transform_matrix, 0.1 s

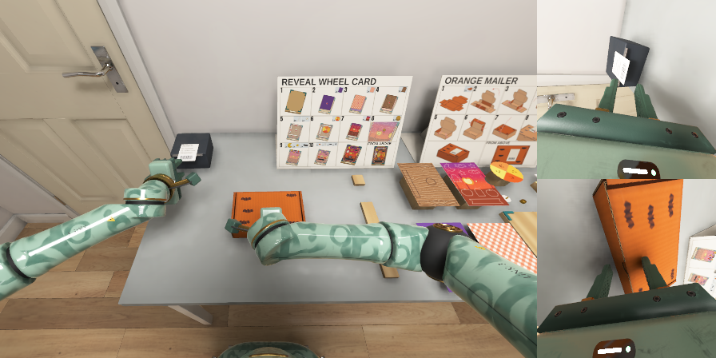R 418 -4 49, 51 2 -86, 86 3 51, 52. L 582 265 109, 88 5 -47, -47 -2 -88, 30. Base. Head 0 51. Camera 152 0 592, 63 0 -78, 0 -100 0
right matrix: -0.031 0.860 0.509 0.418 1.000 0.025 0.017 -0.004 0.002 0.509 -0.861 0.049; gripper: 0.052
left matrix: 0.054 -0.472 0.880 0.582 -0.999 -0.023 0.049 0.265 -0.003 -0.881 -0.472 0.109; gripper: 0.030
base: 0.000 0.000 0.000
head: 0.001 0.889

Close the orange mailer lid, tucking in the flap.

right matrix: -0.022 0.890 0.455 0.420 1.000 0.018 0.013 -0.009 0.003 0.455 -0.890 0.070; gripper: 0.037
left matrix: 0.046 -0.394 0.918 0.588 -0.999 -0.020 0.041 0.267 0.002 -0.919 -0.394 0.104
